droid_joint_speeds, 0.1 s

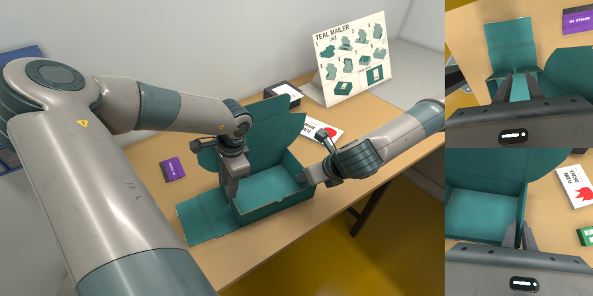R joints 76 36 -99 133 -142 89 -82, 543 -117 45, 54 4 -84, 5 -100 -1, 16. L joints 110 22 -127 107 -83 60 -9, 569 116 78, 4 6 -100, 100 4 5, 36. Torso joints 739. Base. Camera 141 252 692, 68 -20 -71, -34 -94 -6

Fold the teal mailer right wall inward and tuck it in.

[0.00, 0.00, 0.00, 0.00, 0.00, 0.00, 0.00, 0.92, 0.00, 0.00, 0.00, 0.00, 0.00, 0.00, 0.00, 0.72, 0.000, 0.000, 0.000, 0.00]
